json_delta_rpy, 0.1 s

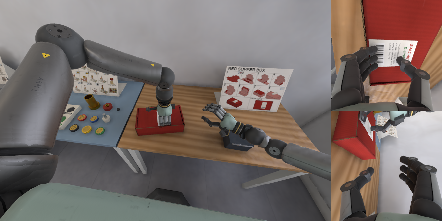R 552 -153 167, 52 85 -7, 10 3 99, 60, tips 0 -39 145, 23 38 146, 0 39 146, -23 38 146. L 538 76 101, 14 4 -99, 96 24 14, 43, tips 0 32 145, 23 -29 146, 0 -29 146, -23 -28 146. Base. Camera 132 8 631, 66 10 -75, 14 -99 0

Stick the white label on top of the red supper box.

{"left": {"position": {"x": -1.4, "y": 5.9, "z": 6.1}, "grip": 0.37, "index": {"index_x": 0.0, "index_y": -1.0, "index_z": 0.0}, "ring": {"ring_x": 0.0, "ring_y": -1.0, "ring_z": 0.1}}}
